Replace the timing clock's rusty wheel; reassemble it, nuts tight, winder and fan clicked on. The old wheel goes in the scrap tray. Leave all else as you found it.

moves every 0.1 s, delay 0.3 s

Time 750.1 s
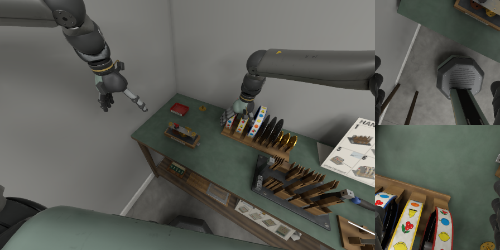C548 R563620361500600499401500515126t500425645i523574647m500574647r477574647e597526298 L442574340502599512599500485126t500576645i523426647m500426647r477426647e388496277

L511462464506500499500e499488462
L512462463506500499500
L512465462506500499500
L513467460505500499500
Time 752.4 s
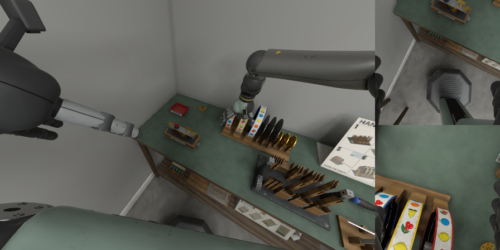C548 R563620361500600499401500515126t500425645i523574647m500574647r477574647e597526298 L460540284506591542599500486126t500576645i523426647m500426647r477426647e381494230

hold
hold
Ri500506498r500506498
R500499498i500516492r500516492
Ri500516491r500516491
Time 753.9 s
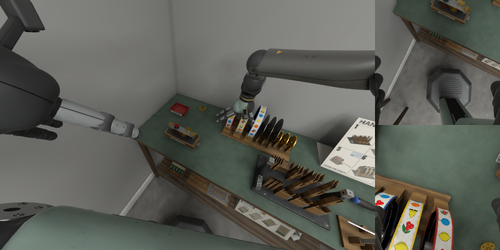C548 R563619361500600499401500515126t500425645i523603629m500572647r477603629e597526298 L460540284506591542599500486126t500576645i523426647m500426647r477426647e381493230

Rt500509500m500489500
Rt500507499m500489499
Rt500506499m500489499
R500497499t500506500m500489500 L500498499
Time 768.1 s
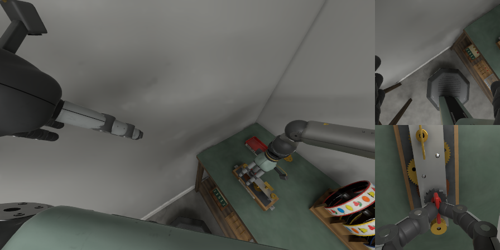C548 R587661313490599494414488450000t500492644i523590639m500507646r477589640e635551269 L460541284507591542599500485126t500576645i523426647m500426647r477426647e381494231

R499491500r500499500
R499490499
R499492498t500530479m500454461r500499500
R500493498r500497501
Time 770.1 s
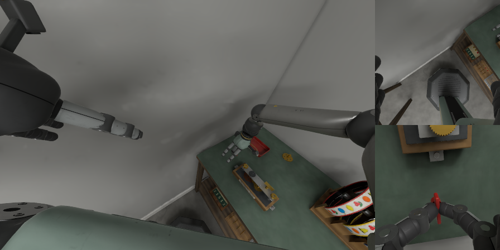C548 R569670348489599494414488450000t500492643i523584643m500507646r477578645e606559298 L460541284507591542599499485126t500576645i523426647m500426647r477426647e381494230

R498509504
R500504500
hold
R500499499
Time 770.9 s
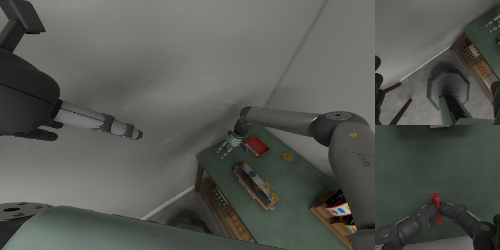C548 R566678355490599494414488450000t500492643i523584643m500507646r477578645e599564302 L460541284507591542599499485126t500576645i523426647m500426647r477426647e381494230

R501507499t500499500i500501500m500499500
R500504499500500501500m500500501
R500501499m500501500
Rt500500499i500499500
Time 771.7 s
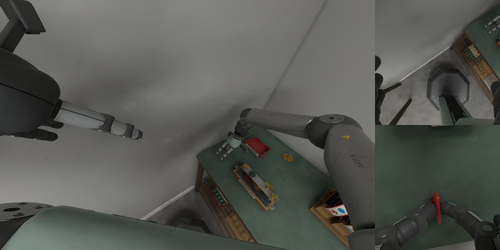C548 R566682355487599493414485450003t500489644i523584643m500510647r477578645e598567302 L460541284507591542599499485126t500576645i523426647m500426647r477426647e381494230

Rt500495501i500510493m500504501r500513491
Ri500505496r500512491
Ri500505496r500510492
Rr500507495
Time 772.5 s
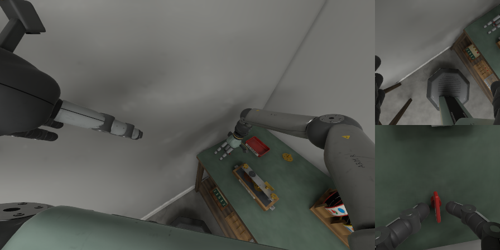C548 R566682355487599493414485450019t500481645i523597634m500518647r477602629e598567302 L460541284507591542599499485126t500576645i523426647m500426647r477426647e381494230

R501492497t500495500m500505500r500501499
R503486494500500499500t500492500m500508500
R506482486501500499500t500489500m500511500
R510481476501500498500r500502498e525482488
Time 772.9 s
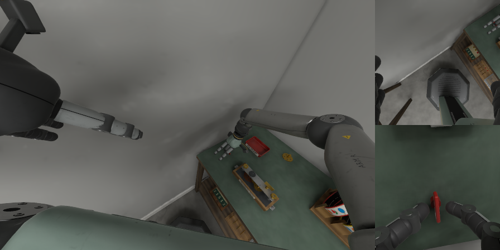C548 R567680354487599493414485450021t500480645i523601631m500519647r477601630e599566301 L460541284507591542599499485126t500576645i523426647m500426647r477426647e381494230

R515478467501500497500e531479482
R518476460502500497500e537480476
R520476456502500497500e538480471
R520477455502500496500
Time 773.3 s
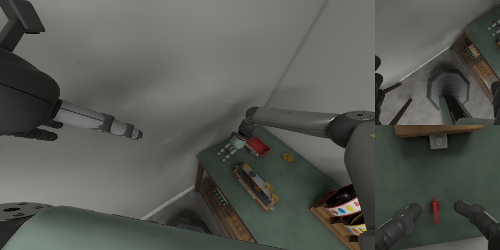C548 R571672346490599494414489450041t500470645i523602629m500529647r477601631e609559296 L460541284507591542599499485126t500576645i523426647m500426647r477426647e381494230

R519478456502500496500
R517481461501499497500
R515486466500499498500
R513490471501500498500
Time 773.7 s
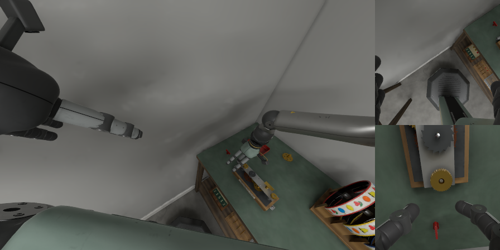C548 R580662327496600499413496450043t500469645i523602629m500529647r477601631e625551282 L460540284507591542599499485126t500576645i523426647m500426647r477426647e381494231

R509495478501500498500
R506499485
R503501492
R500500497
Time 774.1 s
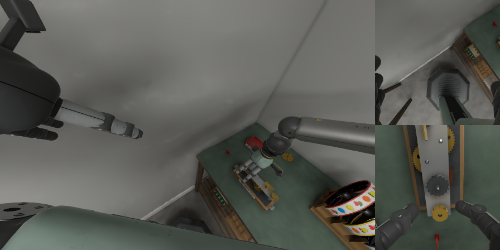C548 R586658315499600501414499449043t500469645i523602629m500529647r477601631e633549271 L460540284507591542599499485126t500576645i523426647m500426647r477426647e381494231

hold
hold
hold
hold
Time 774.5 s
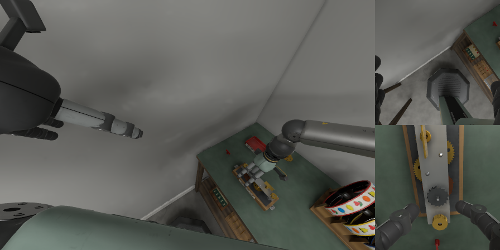C548 R586658313499600500414499449043t500469645i523602629m500529647r477601631e634549270 L460540284507591542599499485126t500576645i523426647m500426647r477426647e381494231

R500507500
R499514500500500499500
R499516500e499515504
R499515500t500502500m500497500r500502498e499514502
R500513498t500505500m500494500
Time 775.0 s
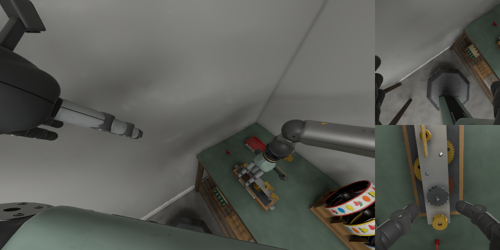C548 R587660313500600500414500449043t500469645i523602629m500529647r477601631e633551271 L460540284507591542599499485126t500576645i523426647m500426647r477426647e381494231

R500508499t500509500m500491500
R500504499t500510500m500494500r500502498
Rt500505500m500494500
Rt500501500m500497499
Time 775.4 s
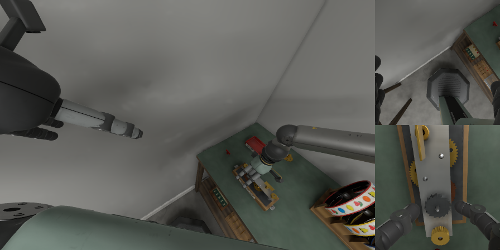C548 R586666313500600500414500449037t500471645i523602629m500526647r477601631e633555272 L460540284507591542599499485126t500576645i523426647m500426647r477426647e381494231

Rt500503499i500499501m500492498r500501499
R500498499t500507498i500496504m500487496r500499501
R500492499t500509497i500494505m500485495r500495504
R499485500i500494505r500493505
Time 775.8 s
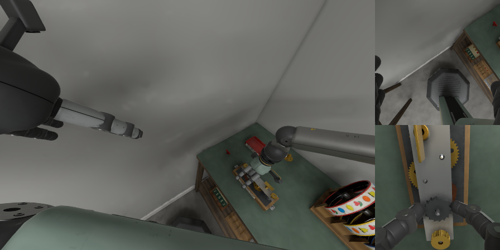C548 R586667314500600500414500449029t500475645i523602629m500523647r477600632e633555272 L460540284507591542599499485126t500576645i523426647m500426647r477426647e381494231

R498480501t500509497i500494505m500485495r500493506
R495479503i500494505r500493505
R489484508i500493505r500493504
R482491515r500494504
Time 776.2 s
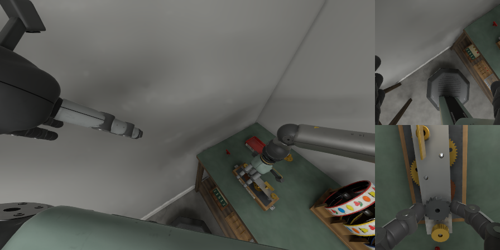C548 R586662314500600500414500449027t500476645i523596634m500522647r477593637e633553271 L460540284507591542599499485126t500576645i523426647m500426647r477426647e381494231

R475499522r500495503
R469507527i500495503r500494503e474503534
R466517529i500494503r500496502e469508538
R468524527
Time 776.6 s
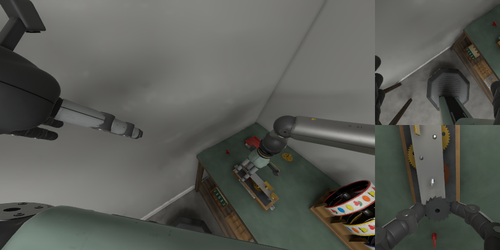C548 R579658320500600500414500449027t500477645i523589639m500522647r477586641e628551278 L460540284507591542599500485126t500576645i523426647m500426647r477426647e381494231

R473528523i500496502r500497501
R478530518i500495502
R486530512
R492527506i500496502r500497501
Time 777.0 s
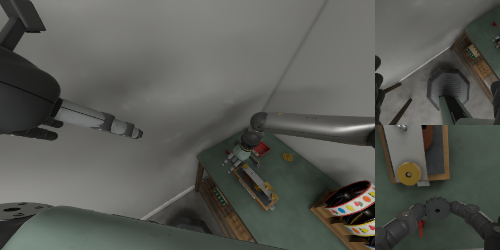C548 R566668332500600499414500449027t500477645i523583643m500522647r477582643e615557292 L460540284507591542599499485126t500576645i523426647m500426647r477426647e381494230

R497522503
R499515500
R500508499
hold
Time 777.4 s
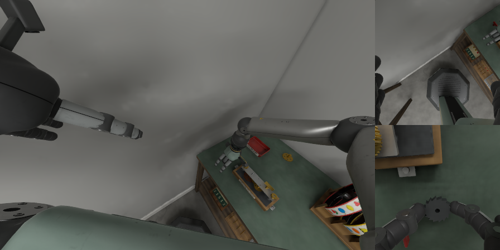C548 R561680336500600500414500449027t500477645i523579645m500522647r477578645e608565296 L460540284507591542599499485126t500576645i523426647m500426647r477426647e381494230

hold
R500503499
R500506499t500507498i500499500m500489496
R500507499t500502499m500496499
R500505499t500499500i500501500m500501500
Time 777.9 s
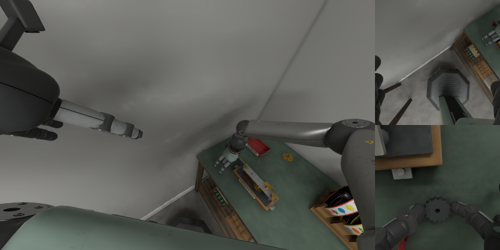C548 R561682336500600500414500449027t500477645i523579645m500522647r477578645e607567297 L460540284507591542599499485126t500576645i523426647m500426647r477426647e381494230

Ri500501500
Rt500499500m500501500
Rm500502500
Rt500497500m500504500
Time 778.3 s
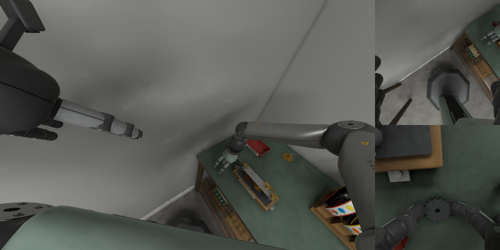C548 R561685336500600500414500449029t500475645i523579645m500522647r477578645e606568297 L460540284507591542599499485126t500576645i523426647m500426647r477426647e381494230

R500500499t500493500i500508496m500509500r500508496
Rt500492500i500514492m500510500r500514493
Ri500514492m500510501r500518490
R500498499t500497500i500512492r500516490
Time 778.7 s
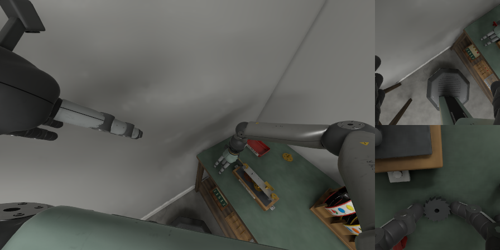C548 R561685336500600500414500449033t500473645i523579645m500524646r477578645e606568297 L460540284507591542599499485126t500576645i523426647m500426647r477426647e381494230

R500488499500500501500t500501500i500510492m500506501r500511491e503490500
R501475498i500509492m500501500r500508493
R505464494499500502500t500506500i500507494m500493500
R510458489499500502500t500508500m500488500
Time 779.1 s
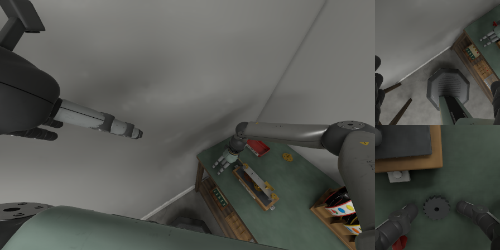C548 R561685336500600500414500449047t500467645i523593637m500532647r477595636e606568297 L460540284507591542599499485126t500576645i523426647m500426647r477426647e381494230

R517458483499500503500t500511500m500487500
R522463476498500503500t500511500m500488500
R528469470497500503500t500504499i500499501m500495498r500503497
R533474465497500503500t500507498i500496504m500490497r500501499e534483462
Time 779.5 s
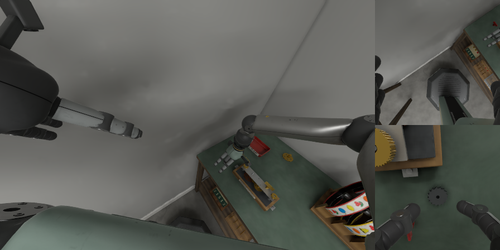C548 R564668333497600499414497449037t500472645i523603629m500527647r477599632e617557290 L460540284507591542599499485126t500576645i523426647m500426647r477426647e381494230

R536481461498500503500t500502500i500499500m500497500r500503497
R536487461498500503500t500502500m500497500
R535492462498500503500t500504499i500498501m500495499r500502498
R533494465498500503500t500499500i500502498m500501500r500504496
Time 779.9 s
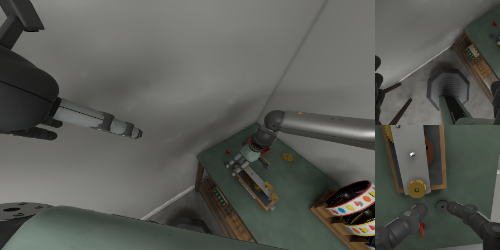C548 R577656320492600496414492449018t500481644i523601631m500516645r477598633e631550274 L460540284507591542599499485126t500576645i523426647m500426647r477426647e381494231

R528497470498500502500t500500501i500501499m500502501r500503498
R523499474498500501500t500499501i500502499r500503498
R517500480499500501500r500504496
R513501485i500501500r500503497
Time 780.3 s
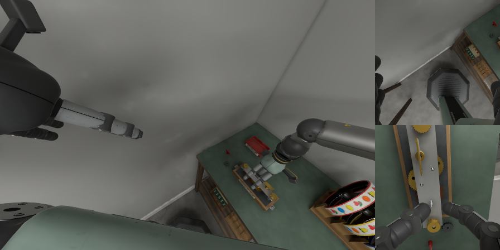C548 R592653304488599494415486450014t500482644i523600630m500514645r477598634e641551254 L460540284507591542599499485126t500576645i523426647m500426647r477426647e381494231

R506500492499500500500r500504497
Rr500503498
Rr500504497
Rr500501499
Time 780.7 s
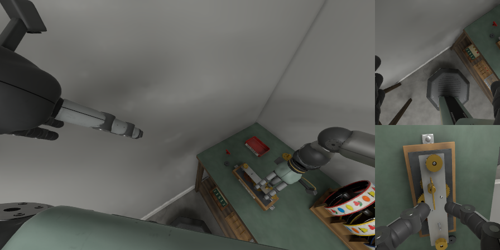C548 R599653297486599493415485450017t500482645i523603629m500516647r477599632e644552245 L460540284507591542599499485126t500576645i523426647m500426647r477426647e381494231

hold
hold
hold
hold
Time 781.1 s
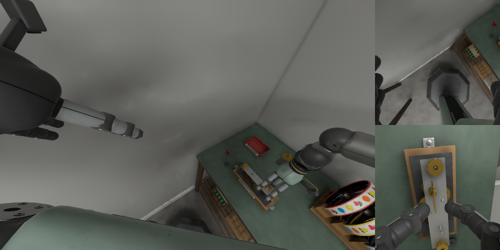C548 R599653297486599492415484450017t500482645i523603629m500516647r477602630e644552245 L460540284507591542599499485126t500576645i523426647m500426647r477426647e381494231

hold
R499507500
R499514500
R499516499
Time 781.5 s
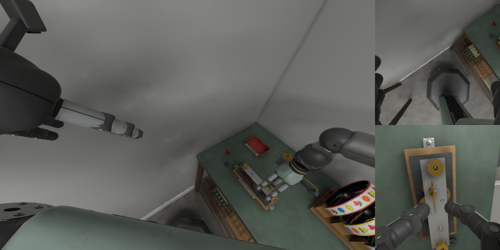C548 R599653297486599492415484450017t500482645i523602629m500516647r477602629e644552246 L460540284507591542599500485126t500576645i523426647m500426647r477426647e381494231

R499514500t500502500m500498500
R499512499t500505500m500495500e499502505
R500508499e500500504
R500504499t500505500m500495500e500500502
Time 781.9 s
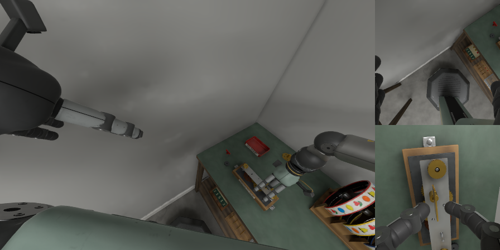C548 R599659297486599492415484450017t500482645i523602629m500516647r477602629e643554247 L460540284507591542599499485126t500576645i523426647m500426647r477426647e381494231

Rt500505500m500495500
Rt500505500m500495500
Rt500505500m500495500
Rt500505500m500495500
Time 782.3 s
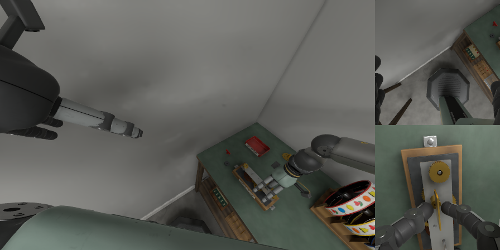C548 R599662297486599492415484450006t500487645i523602629m500511647r477602629e643554249 L460540284507591542599499485126t500576645i523426647m500426647r477426647e381493231

Rt500501500m500498499
Rt500513493i500498501m500479488r500498502
Rt500525484i500496504m500463472r500495504
R499499499t500532476i500493506m500454459r500494505
R499495499t500531478i500493505m500456461r500494505
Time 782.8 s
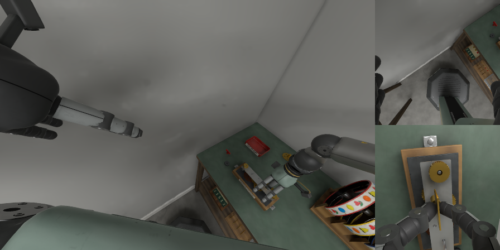C548 R599662297486599492415484450000t500491645i523602629m500507647r477602629e643554249 L460540284507591542599500485126t500576645i523426647m500426647r477426647e381493231

R499492499i500493505m500455461r500494505
R499490499i500494504r500494505
R499492499i500493504r500493505
R499491499i500493504
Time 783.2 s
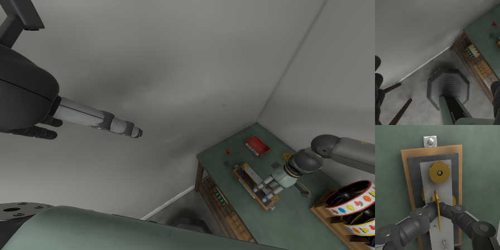C548 R599662297486599492415484450000t500493644i523596635m500505645r477597634e643554249 L460540284507591542599500485126t500576645i523426647m500426647r477426647e381493230

R499491499i500493504
R499489500i500493504r500497502
R497488500
R490493501
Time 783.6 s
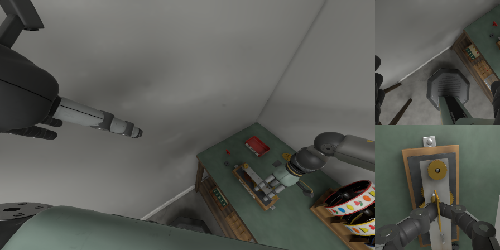C548 R599657297486599492415484450000t500493643i523586641m500505645r477589640e644552247 L460540284507591542599499485126t500576645i523426647m500426647r477426647e381493231

R482502502i500497501
R473510504
R466515506e490503532
R459520508i500498501e485507539
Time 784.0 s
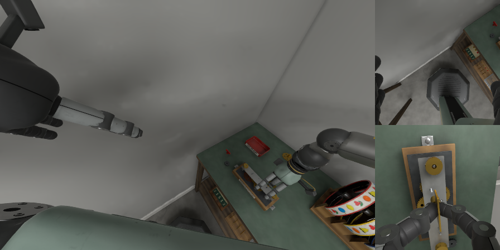C548 R596654298486599492415484450000t500493643i523581644m500505645r477587641e643552250 L460540284507591542599500485126t500576645i523426647m500426647r477426647e381493231

R456523509e481510541 Le501501499
R458523507e479513539
R461522507501500501500e478514535
R468521505
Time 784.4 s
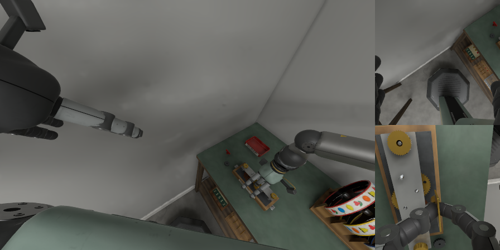C548 R581662300487599492415484450000t500493643i523578645m500505645r477587641e636555265 L460540284507591542599500485126t500576645i523426647m500426647r477426647e381493230

R475518503
R483515502
R491512501
R496506501
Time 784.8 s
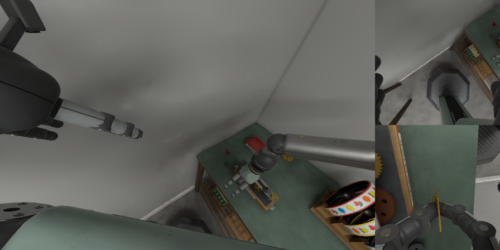C548 R565672303486599492415484450000t500493643i523577645m500505645r477587641e628562278 L460540284507591542599499485126t500576645i523426647m500426647r477426647e381494230

hold
R500499499
hold
hold
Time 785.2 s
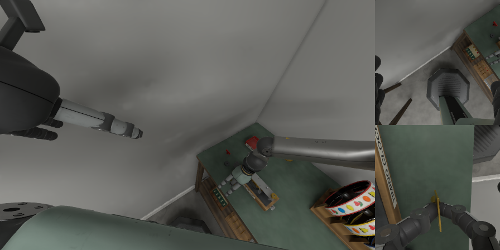C548 R561677304486599492415484450000t500493643i523577645m500505645r477587641e626564280 L460540284507591542599499485126t500576645i523426647m500426647r477426647e381494230

hold
R500503499500500499500
R501507499t500524485m500463473
R501508498500501499500t500509496m500486493
R500506499t500499500m500499500
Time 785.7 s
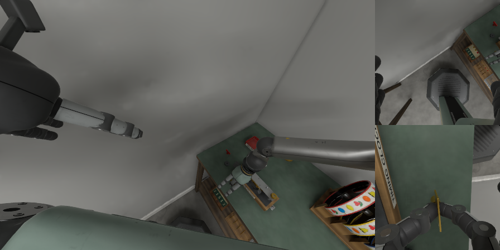C548 R561677304486599492415484450000t500493643i523577645m500505645r477587641e626564281 L460540284507591542599499485126t500576645i523426647m500426647r477426647e381494230

R500504499m500501500
R500501499t500499500
Rm500500499
Rt500498499m500502499
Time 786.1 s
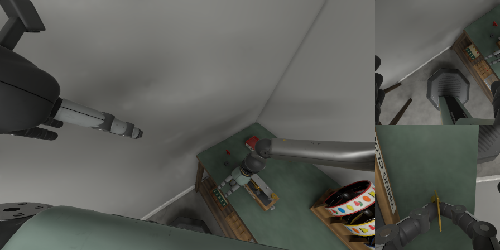C548 R562680304487599492414485451000t500492644i523577645m500507646r477587641e625566281 L460540284507591542599499485126t500576645i523426647m500426647r477426647e381494230

Rt500493500i500508496m500507500r500505497
Rt500490500i500514492m500509500r500508494
Rt500492501i500514492m500507501r500511492
Rt500496501i500513491r500511492
